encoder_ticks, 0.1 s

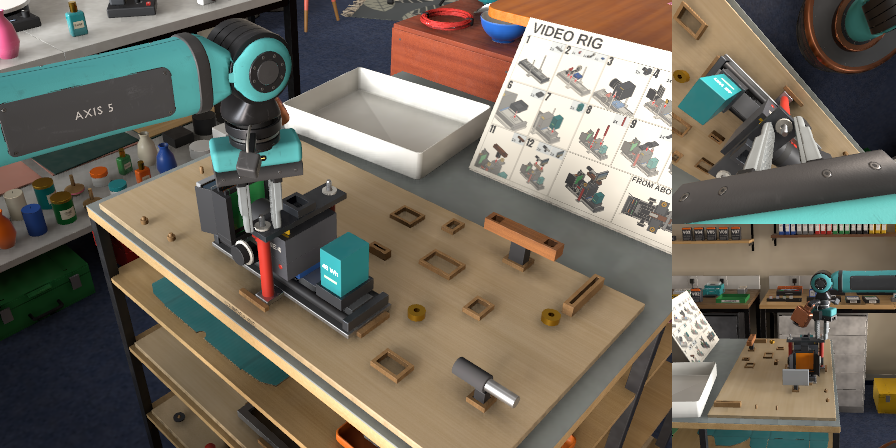R joints 25 -14 106 0 88 -68, 466 -191 154, 0 0 -100, -68 74 0, 27. Base. Camera -151 -637 665, 73 39 -57, 47 -88 -1
2334,1886,3251,2047,3055,1277,27,0,0,2048

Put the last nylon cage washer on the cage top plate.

2347,1897,3208,2047,3087,1264,27,0,0,2048
